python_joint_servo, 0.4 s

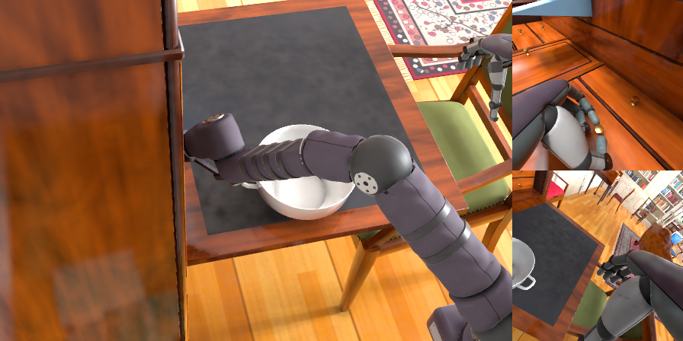R joints -51 17 -8 88 139 -63 -128, 480 94 402, 0 0 -100, 100 0 0, 114, tips 15 -24 137, 21 109 141, 4 109 141, -13 110 136, -28 111 118. L joints 20 42 -28 83 -101 21 31, 576 770 132, -32 82 -47, -92 -14 37, 8, tips 16 -24 122, 16 -59 123, 7 -35 80, -9 -32 70, -22 -31 63. Torso joints 475. Camera -245 785 1336, 54 -20 -82, -24 -97 7
right.servo_j([-0.882, 0.303, -0.131, 1.541, 2.433, -1.107, -2.233])
right.gripper.move(0.114)
right.move_thumb(0.015, -0.024, 0.137)
right.move_index(0.021, 0.109, 0.141)
right.move_middle(0.004, 0.109, 0.141)
right.move_ring(-0.013, 0.110, 0.136)
right.move_little(-0.028, 0.111, 0.118)
left.servo_j([0.354, 0.740, -0.494, 1.456, -1.754, 0.358, 0.546])
left.gripper.move(0.008)
left.move_thumb(0.016, -0.024, 0.122)
left.move_index(0.016, -0.059, 0.123)
left.move_middle(0.007, -0.035, 0.080)
left.move_ring(-0.009, -0.032, 0.070)
left.move_little(-0.022, -0.031, 0.063)
torso.move(0.475)

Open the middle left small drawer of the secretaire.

left.servo_j([0.355, 0.741, -0.494, 1.455, -1.755, 0.357, 0.547])
left.gripper.move(0.002)
left.move_thumb(0.016, -0.029, 0.121)
left.move_index(0.017, -0.051, 0.121)
left.move_middle(0.007, -0.035, 0.079)
left.move_ring(-0.009, -0.032, 0.068)
left.move_little(-0.022, -0.032, 0.062)
